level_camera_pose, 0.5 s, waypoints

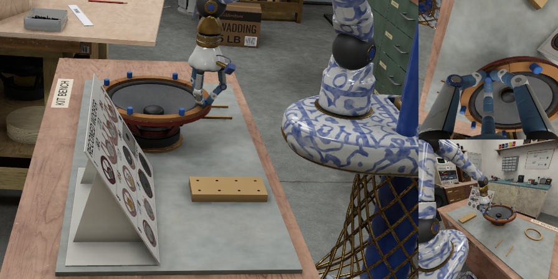R 32 639 1565, 0 100 1, -99 0 -15, 8, tips 0 -12 146, 11 6 146, -10 6 146. Base. Camera 796, 3 43 90, 100 -7 0
R508660641500600501401500485008t500500500i500500500m500500500 B500500500

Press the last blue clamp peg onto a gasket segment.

R508661641500600500401500485011t500520488i475487482m526485481
